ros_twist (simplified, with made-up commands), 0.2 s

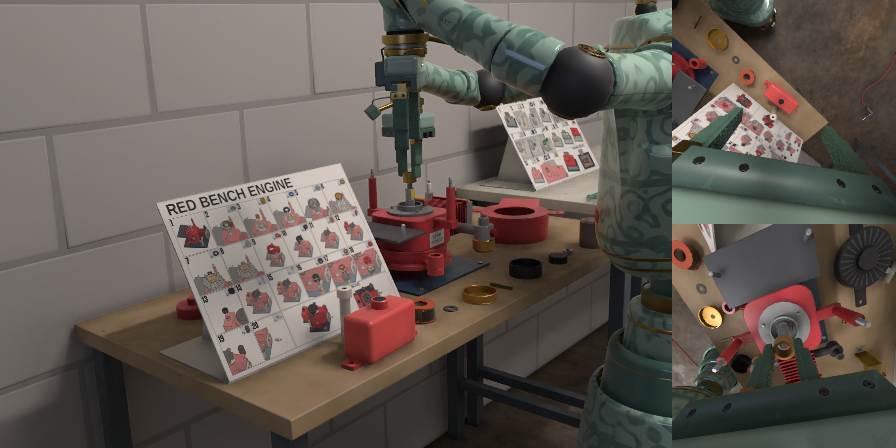R 531 -17 983, -1 0 -100, 81 -58 -1, 28. L 471 403 1112, 0 0 -100, 0 100 0, 110. Base. Camera 303 1546 1263, 24 -94 -24, -97 -23 -5

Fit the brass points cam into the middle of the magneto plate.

right_twist: {linear: {x: 0.002, y: 0.002, z: -0.026}, angular: {x: 0.00, y: 0.00, z: 0.00}}
right_gripper: {position: 0.018}
left_twist: {linear: {x: 0.000, y: 0.000, z: 0.000}, angular: {x: 0.00, y: 0.00, z: 0.00}}
left_gripper: {position: 0.110}
cmd_vel: {linear: {x: 0.000, y: 0.000}, angular: {z: 0.00}}
